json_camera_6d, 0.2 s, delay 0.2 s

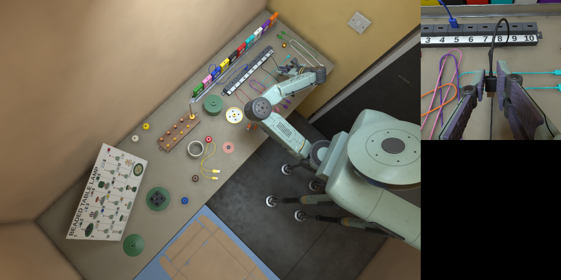R 383 -376 1457, -50 -29 81, 71 -68 19, 16. Base. Camera 1440, 1 -23 -97
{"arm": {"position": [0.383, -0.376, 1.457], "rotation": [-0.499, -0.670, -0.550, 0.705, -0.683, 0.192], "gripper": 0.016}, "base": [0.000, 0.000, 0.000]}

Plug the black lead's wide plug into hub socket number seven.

{"arm": {"position": [0.344, -0.403, 1.448], "rotation": [-0.332, -0.540, -0.774, 0.696, -0.694, 0.185], "gripper": 0.008}, "base": [0.000, 0.000, 0.000]}
